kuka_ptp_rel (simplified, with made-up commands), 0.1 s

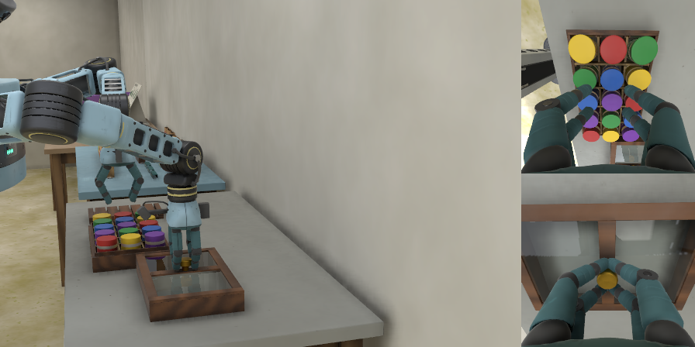R joints 103 37 -120 94 99 -68 -49, 498 -178 59, 1 0 -100, -20 98 -1, 0, tips 19 -5 130, 19 5 131, -19 4 131, -19 -5 131. L joints 113 53 -112 137 -84 77 94, 324 146 130, 1 -1 -100, 98 21 1, 43, tips 18 29 131, 19 -29 131, -19 -29 131, -19 29 131. Torso joints 684. Base. Camera 575 -1508 502, 6 98 -19, 100 -6 -1

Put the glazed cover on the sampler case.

R: PTP_REL {A1 0.92, A2 0.35, A3 0.47, A4 0.39, A5 0.57, A6 -1.02, A7 -0.10}
L: PTP_REL {A1 1.34, A2 5.72, A3 -0.95, A4 0.22, A5 -0.35, A6 2.16, A7 -5.04}
L: GRIP(42.3)
